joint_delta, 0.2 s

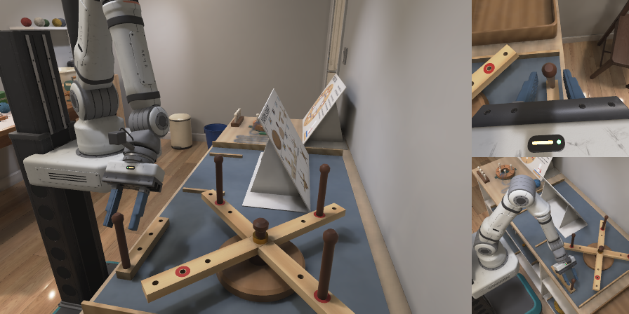R joints 35 26 139 -111 38 -20, 337 -355 131, 0 -71 -70, -100 -1 0, 43. Torso joints 522. Base. Camera 663 -793 480, -20 90 -39, 98 21 -1

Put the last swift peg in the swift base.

R512529491466507531500 B500500500
